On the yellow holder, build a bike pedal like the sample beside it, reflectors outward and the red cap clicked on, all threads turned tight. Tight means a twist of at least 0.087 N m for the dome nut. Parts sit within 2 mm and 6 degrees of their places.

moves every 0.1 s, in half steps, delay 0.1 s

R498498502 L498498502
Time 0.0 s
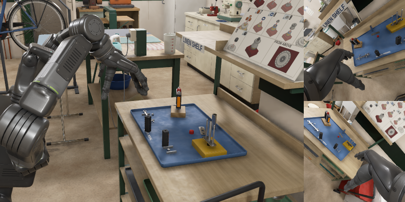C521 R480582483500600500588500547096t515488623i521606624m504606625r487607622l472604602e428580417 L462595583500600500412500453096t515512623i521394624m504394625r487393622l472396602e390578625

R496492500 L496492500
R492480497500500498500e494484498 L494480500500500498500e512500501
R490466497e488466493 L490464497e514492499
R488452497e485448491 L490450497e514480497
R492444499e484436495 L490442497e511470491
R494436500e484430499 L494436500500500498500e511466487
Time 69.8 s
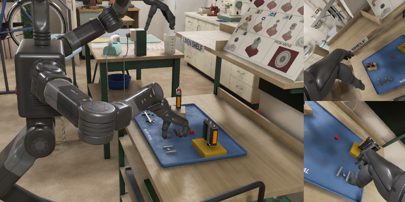C521 R523646528499600501596500528016t518525607i518568608m506544574r490540566l478539560e465590450 L510552610500600500404500474096t515512623i521394624m504394625r487393622l472396602e452551657

R478540500
R490520501
R496504502498500500500
R498496502
hold
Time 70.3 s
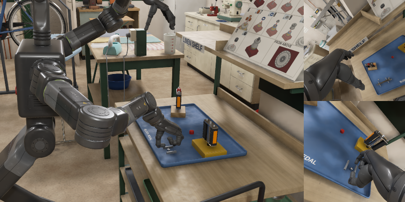C521 R519653528500600500596500528016t518525607i518568608m506544574r490540566l478539560e463593449 L510552610500600500404500474096t515512623i521394624m504394625r487393622l472396602e452551657

hold
hold
R498508502502506500500t500503500i500497500
R498518502502510500500t500502499i500498499
R498524502500510500500t500504498i500496498m500500497r500500497l501500498
R498520502t499500500i500499500m500499500r500499500l501500500
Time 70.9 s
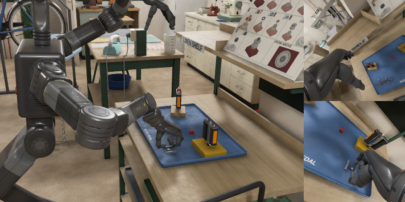C521 R519654528500600500597500525013t518527607i518566608m506544574r490540566l478539560e464594450 L510552610500600500404500474096t515512623i521394624m504394625r487393622l472396602e452551657

R498514502t499501500i500498500m500500499r500500499l500500499
R498510500t500500501i500500501m500500502r500500502l500500501
Ri500499500m500500501r500500501
Rt501503499i501496499m500500498r500500499l500501498
Rt500501500i500499500m500500501r500500501l501500500
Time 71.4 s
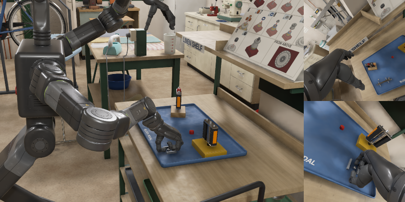C521 R519658528500600500597500523011t517529606i518565608m506543574r490540566l479539559e465595450 L510552610500600500404500474096t515512623i521394624m504394625r487393622l472396602e452551657

Ri500501500m500500501
R498498502r500500501l500500501
Rt500504500i500496500
hold
Rt500504500
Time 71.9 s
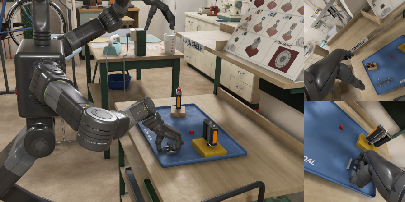C521 R519658528500600500597500522008t517530606i518564608m506543574r490540566l479539559e465595450 L510552610500600500404500474096t515512623i521394624m504394625r487393622l472396602e452551657

Rt500503500i501495500
Ri501495500
hold
Rt500499499i500499499m500500499
Rt501502498i500498498m500500497r500500498l501500498
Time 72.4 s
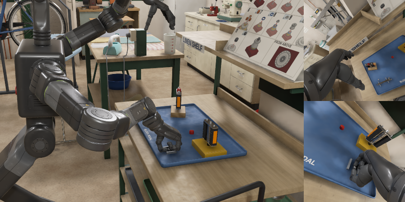C521 R519658528500600500597500522001t517534607i519557608m506543574r490540566l478539559e465595450 L510552610500600500404500474096t515512623i521394624m504394625r487393622l472396602e452551657

R498494500r500500497
R498488500t501505498i501496498m500500497l501500497
R498482502m500500497r500500497
R498478502m500500497r500500497l501500498
R504466500500494500500i500496499m500500497l500500498
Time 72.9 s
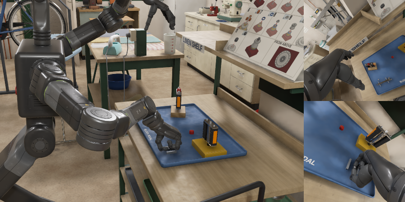C521 R519657528500600500597500523000t518535605i519556607m506543571r490540563l479539557e464595450 L510552610500600500404500474096t515512623i521394624m504394625r487393622l472396602e452551657

R516450499500486500500m500500497r500500497l500500498
R534434496500472500500m500500497l500500498
R554418496500458500500e500466496
R569404493502446500500t500504499m500500497r500501497l500501498
R577396493502438498500
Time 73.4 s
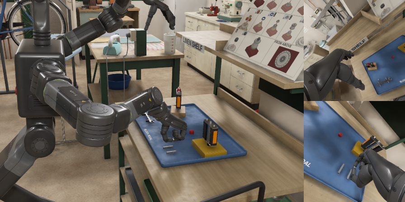C521 R524645527499600500593501538000t518535606i519556608m507543566r490540559l479539553e464590449 L510552610500600500404500474096t515512623i521394624m504394625r487393622l472396602e452551657

R581406492502432498500
R587424492504426496500m500501499r500501499l500501499
R593444491506424496500
R591464491508428495500
R585478490509434493500m500501499r499501499l500501499
